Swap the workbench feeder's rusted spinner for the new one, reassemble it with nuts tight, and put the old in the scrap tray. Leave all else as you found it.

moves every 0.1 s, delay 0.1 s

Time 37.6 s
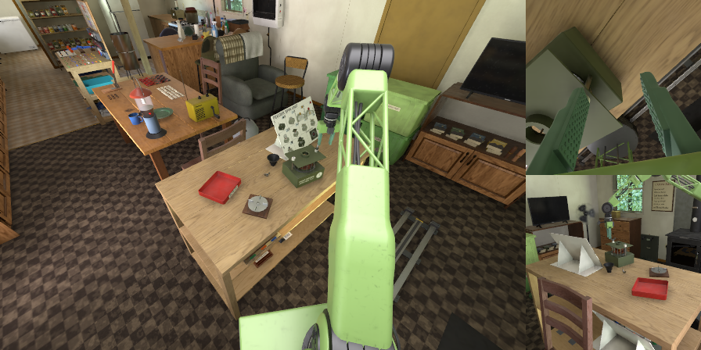C543 R585676505500600500600500508054e569545413 E492543

R483500484500508500500
R491500477500507500500
R499499473500507500500
R505499474500508500500
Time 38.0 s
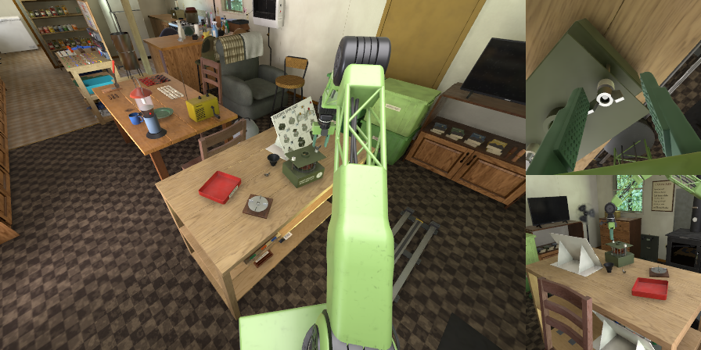C543 R580676498500600500600500496054e566538409 E492543

R512499479500508500500
R520500488499508501500
R522500498499508501500
R518501510500507500500
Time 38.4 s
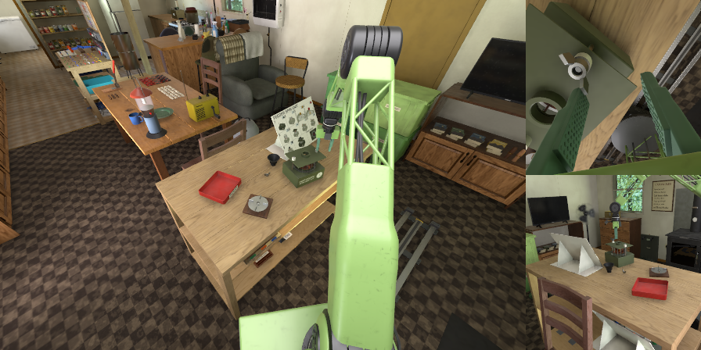C543 R586676491500600500599500484055e571535407 E492543

R512500518500507499500
R507500522500508500500
R500500523500507500500
R489500519
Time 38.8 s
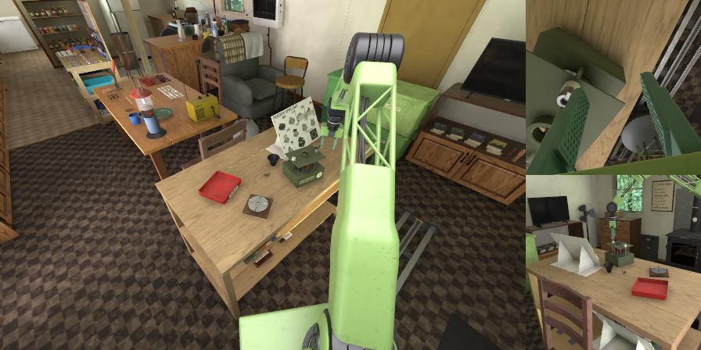C543 R590676498500600500596500472054e572541410 E492543

R480500512
R477499501
R478499496
R481499498
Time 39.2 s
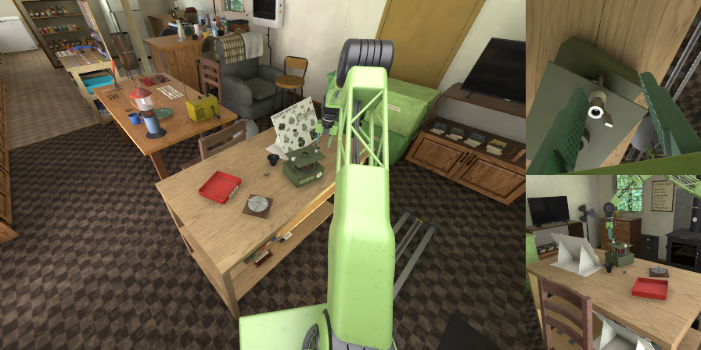C543 R582676502500600500596500471054e567541411 E492543

R487500498
R492500493
R495500490
hold
